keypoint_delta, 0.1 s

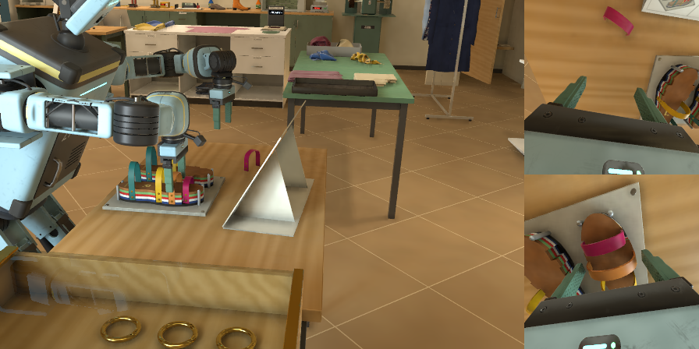R -239 563 1422, 0 100 0, -16 1 -99, 101. L -127 479 1762, 0 100 -1, -32 -1 -95, 86. Base. Camera 636, 1 35 93, 100 -2 0

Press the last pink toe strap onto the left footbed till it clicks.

R500485500 L547514502482501510521500492 B500500500
